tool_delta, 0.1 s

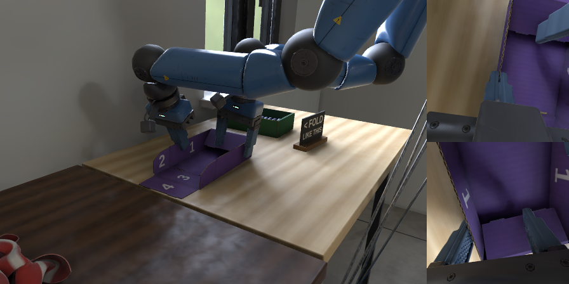R 59 304 865, -11 99 11, -84 -15 52, 70. L -67 293 844, 25 88 40, 85 1 -53, 1. Base. Camera 1061, 1 32 95, 100 -3 0

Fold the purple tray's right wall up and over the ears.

R498496513511498499499 L500501503500500500499 B500500500
